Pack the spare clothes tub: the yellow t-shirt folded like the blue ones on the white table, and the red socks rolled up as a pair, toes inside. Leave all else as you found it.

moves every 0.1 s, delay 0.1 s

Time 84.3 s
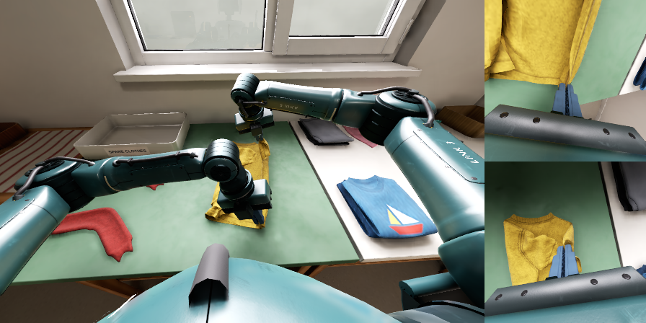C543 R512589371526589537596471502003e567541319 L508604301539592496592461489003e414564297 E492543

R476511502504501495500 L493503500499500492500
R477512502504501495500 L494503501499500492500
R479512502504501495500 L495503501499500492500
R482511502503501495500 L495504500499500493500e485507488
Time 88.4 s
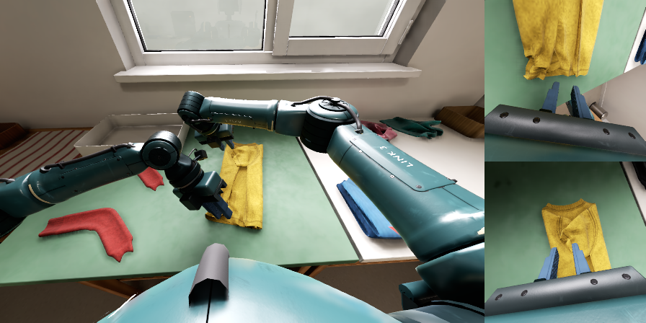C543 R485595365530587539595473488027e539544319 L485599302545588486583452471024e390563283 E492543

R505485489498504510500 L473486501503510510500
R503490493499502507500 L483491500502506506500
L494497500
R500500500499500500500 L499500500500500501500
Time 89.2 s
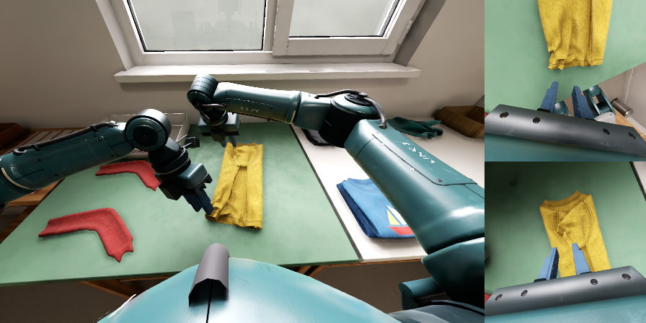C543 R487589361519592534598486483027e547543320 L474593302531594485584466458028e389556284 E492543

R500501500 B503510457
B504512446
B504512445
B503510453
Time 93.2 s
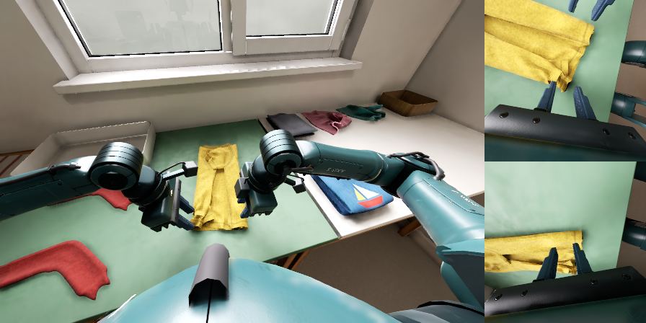C543 R497602306471595506519512403030e585570308 L464602301530595509519503402034e377559270 E492543

R495509489497506502500 L500505499502506500500
R496507491497505502500 L500505500502505500500
R497504495498503501500
R499502498 L500501500500501500500
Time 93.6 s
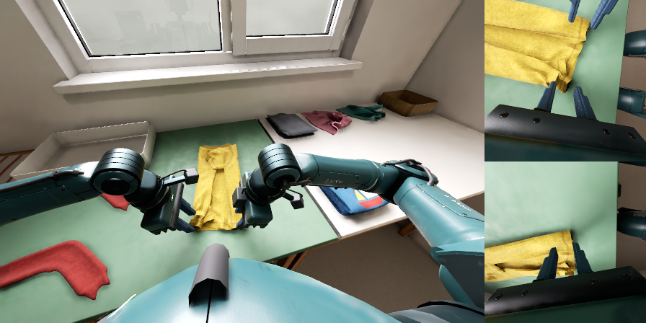C543 R495605301469595504509507401030e585574307 L464604301531595509509507401034e377560270 E492543

hold
hold
hold
R500502500 L500502500
R501504500 L500505500
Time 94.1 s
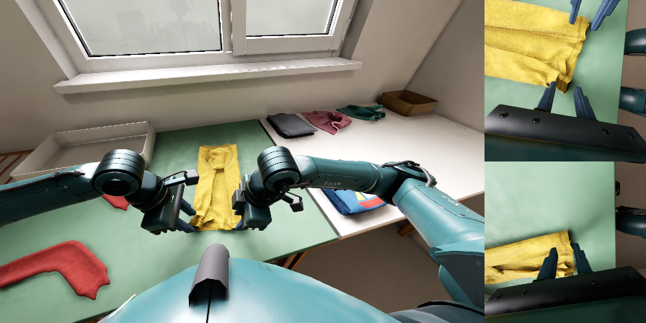C543 R495606301468595504508507401030e584574307 L464605301531595509508507401034e377561270 E492543

R501506500 L501506500
R501506500 L501506501500500501500
R501505500 L501505501
R501505500 L501505500
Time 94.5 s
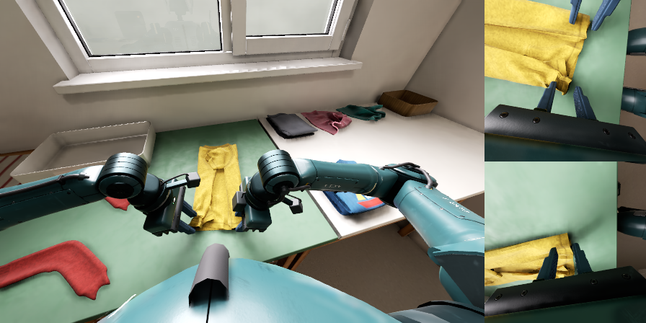C543 R495608301468595504508507401030e585575306 L465607301530595509508507401034e378562270 E492543

R501505500 L502506500
R501506500 L502506500
R501506499 L501506500
R501504499500500499500 L500504500
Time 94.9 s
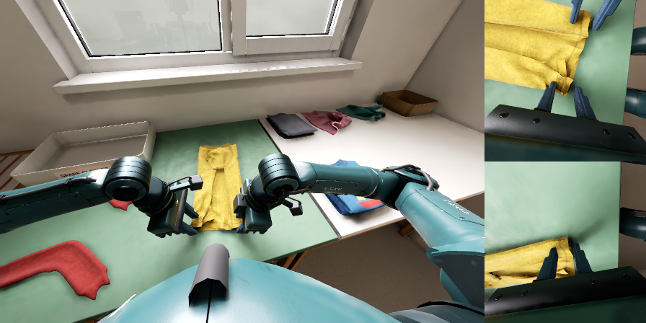C543 R496611300468595504508507401030e586576305 L465610301530595509508507401034e378563270 E492543

R500501500
hold
hold
hold
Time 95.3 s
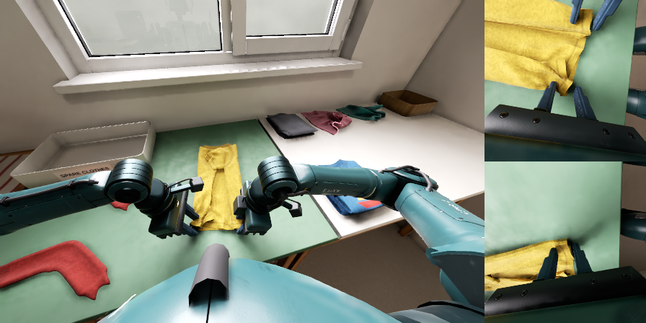C543 R496611300469595504508507401030e586576305 L465610301530595509508507401034e378563270 E492543

hold
R500501500 L501501501
R499502500 L501502501
L501503500
hold
L501502500
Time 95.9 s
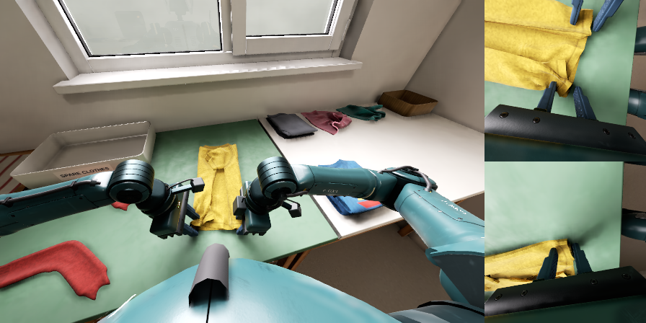C543 R496612300469595504508507401030e585576305 L466611301530595509508507401034e379564270 E492543

R500501500 L501502500
R500502500500500500496 L501503500500500500495
L500503501
R500501502500500500492 L500502503500500500493
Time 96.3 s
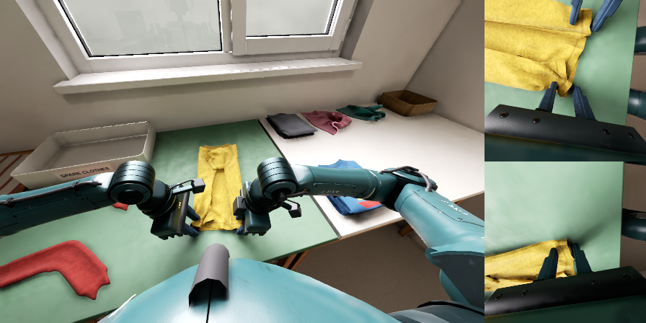C543 R496612301469595504508507401026e585577305 L466612301530595509508507401030e379564271 E492543

L500502505
R500502502500500500493 L500502504501500500492
R499502503 L500501504
R500502502499500500497 L500502502500500500496
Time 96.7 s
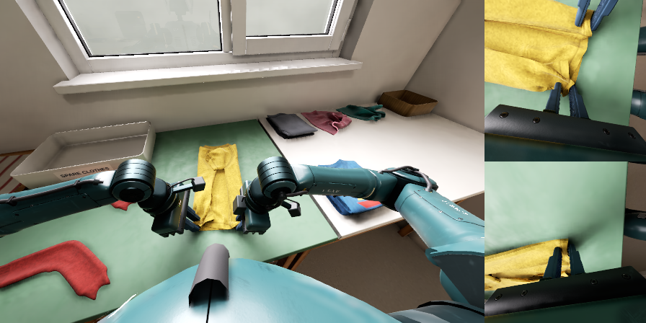C543 R495612301469595505508508401015e586576305 L466612302530595509508507401017e379564271 E492543

R500502503 L500502503
R500502503500500500495 L500502502499500500496
R500502503 L500502503
R500502503500500500497 L500502503500500500497
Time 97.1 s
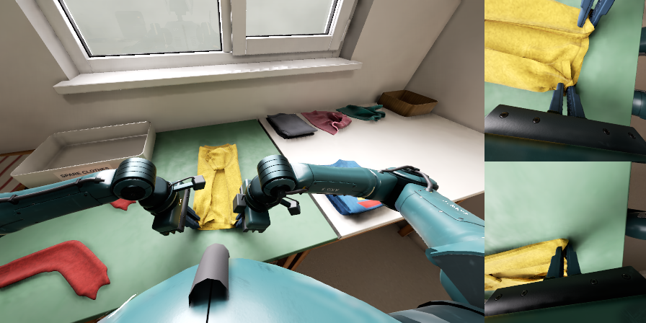C543 R495612302469595504508507401007e586576305 L466612303530595509508507401009e379564271 E492543

L500502504
R500502503 L500502504
R500502504 L500502504
R500502504 L499502504
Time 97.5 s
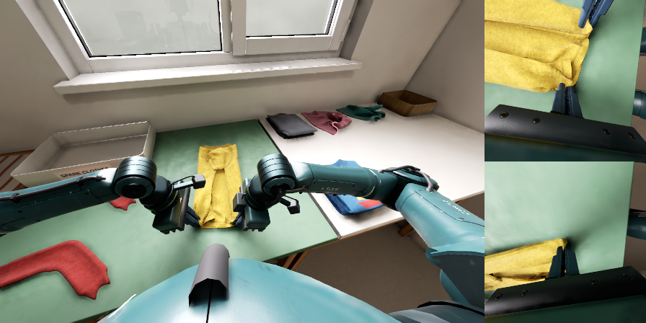C543 R495612303468595504508507401004e586576305 L466611304530595509508507401003e379564271 E492543

R500502503500501499490 L499502504
hold
hold
R501502502500500500500
hold
